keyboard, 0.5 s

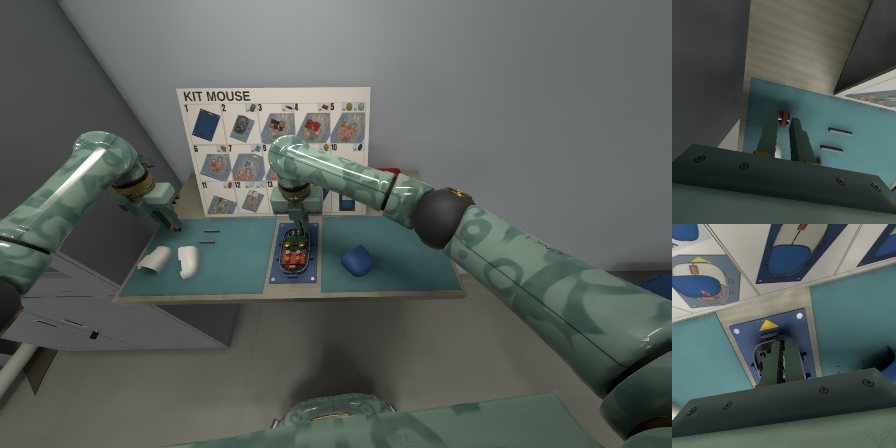R -87 455 363, 0 100 -1, 100 0 0, 5. L -433 454 374, 0 100 0, 100 0 2, 17. Base. Head -6 51. Camera 487, 0 77 63, 100 0 0

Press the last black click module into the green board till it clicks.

R> r11 x5
